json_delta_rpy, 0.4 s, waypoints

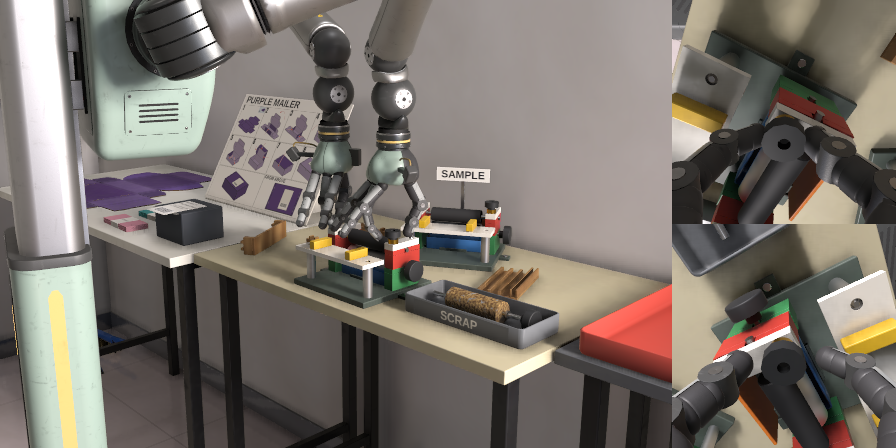R 460 -79 122, 0 0 -100, -100 6 0, 41, tips 0 -30 145, 23 102 129, 0 29 146, -23 102 129. L 412 68 122, 0 0 -100, 75 66 -1, 20, tips 0 20 144, 23 -99 133, 0 -18 146, -23 -99 132. Base. Camera -175 -1300 485, 38 89 -25, 92 -40 -1

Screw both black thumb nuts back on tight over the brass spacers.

{"right": {"position": {"x": 0.3, "y": 0.5, "z": -0.1}, "rotation": {"roll": 0.0, "pitch": 0.1, "yaw": -45.6}, "thumb": {"thumb_x": 0.0, "thumb_y": 0.1, "thumb_z": 0.1}, "index": {"index_x": 0.0, "index_y": 0.1, "index_z": -0.1}, "middle": {"middle_x": 0.0, "middle_y": 0.2, "middle_z": 0.0}, "ring": {"ring_x": 0.0, "ring_y": 0.1, "ring_z": -0.1}}, "left": {"position": {"x": 0.0, "y": 0.0, "z": 0.7}, "rotation": {"roll": 0.2, "pitch": -0.2, "yaw": -27.2}, "grip": 0.04, "thumb": {"thumb_x": 0.0, "thumb_y": -31.3, "thumb_z": -16.2}, "index": {"index_x": 0.0, "index_y": 10.9, "index_z": 7.8}, "middle": {"middle_x": 0.0, "middle_y": 44.1, "middle_z": -28.1}, "ring": {"ring_x": 0.0, "ring_y": 10.6, "ring_z": 7.7}}}
